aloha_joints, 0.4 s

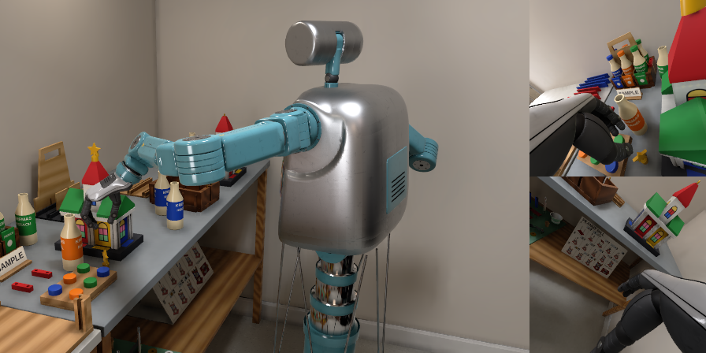R joints -45 34 24 144 31 -64 16, 249 -350 0, -9 0 -100, 100 0 -9, 96, tips 15 -12 123, 21 106 124, 4 106 125. L joints 85 88 -89 119 45 -74 103, 449 485 132, 17 -11 -98, -51 -86 0, 24, tips 15 -27 124, 21 -66 126, 4 -66 125. Torso joints 318. Base. Camera -508 1337 664, 47 -82 -31, -86 -51 4
[1.479, 1.539, -1.553, 2.076, 0.793, -1.283, 1.806, 0.25, 0.015, -0.027, 0.124, 0.021, -0.066, 0.126, 0.004, -0.066, 0.125, -0.780, 0.592, 0.415, 2.511, 0.541, -1.116, 0.287, 1.00, 0.015, -0.012, 0.123, 0.021, 0.106, 0.124, 0.004, 0.106, 0.125, 0.318, 0.000, 0.000, 0.000]

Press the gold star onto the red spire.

[1.384, 1.479, -1.631, 2.024, 0.669, -1.217, 1.973, 0.25, 0.015, -0.027, 0.124, 0.021, -0.065, 0.125, 0.004, -0.066, 0.125, -0.779, 0.591, 0.413, 2.509, 0.539, -1.113, 0.286, 1.00, 0.015, -0.012, 0.123, 0.021, 0.106, 0.124, 0.004, 0.106, 0.125, 0.318, 0.000, 0.000, 0.000]
